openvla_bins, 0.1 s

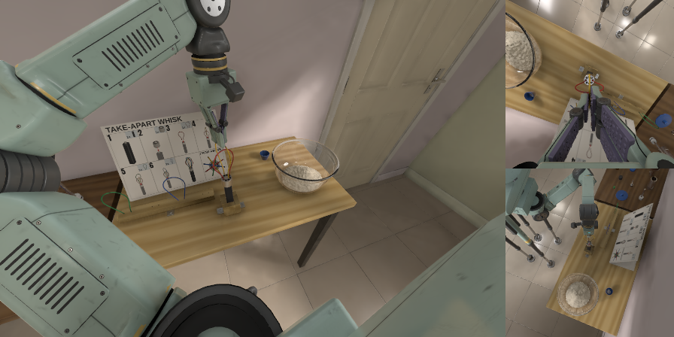R -81 -78 421, -1 74 68, -73 46 -51, 2. Base. Camera 544, 0 -73 -69

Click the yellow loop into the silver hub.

128 128 128 128 128 128 0 128 128 128
